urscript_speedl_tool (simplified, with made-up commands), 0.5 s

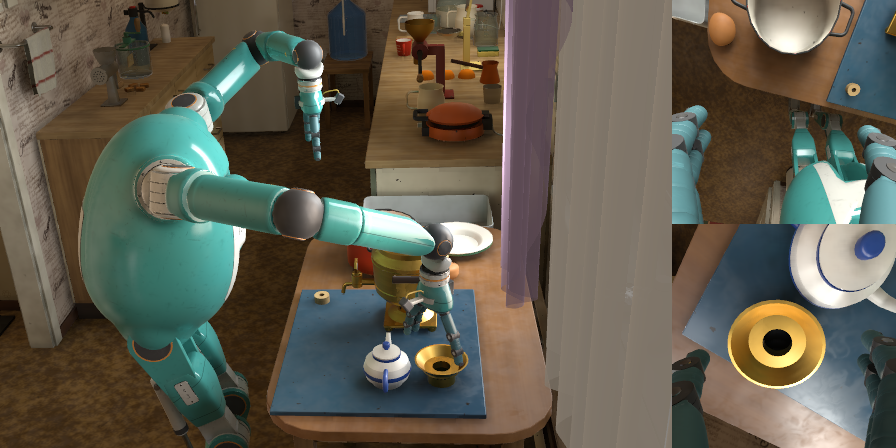R 148 977 1466, -1 100 0, -57 -1 82, 126, tips 0 -76 145, 12 74 146, -12 74 146. L -97 734 2032, 1 100 0, 11 0 -99, 126, tips 0 75 145, 12 -74 147, -12 -74 147. Camera 1085, -2 43 90, 100 6 0

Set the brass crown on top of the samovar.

right: speedl(in_tool([-0.020, -0.014, 0.013, 0.00, 0.00, 0.05]), a=5)
right: rq_move(1)
right: set_thumb([0.000, 0.000, 0.000])
right: set_index([0.000, 0.000, 0.000])
right: set_middle([0.000, 0.000, 0.000])
left: speedl(in_tool([0.000, 0.000, 0.000, 0.00, 0.00, 0.00]), a=5)
left: rq_move(0)
left: set_thumb([0.000, 0.000, 0.000])
left: set_index([0.000, 0.000, 0.000])
left: set_middle([0.000, 0.000, 0.000])
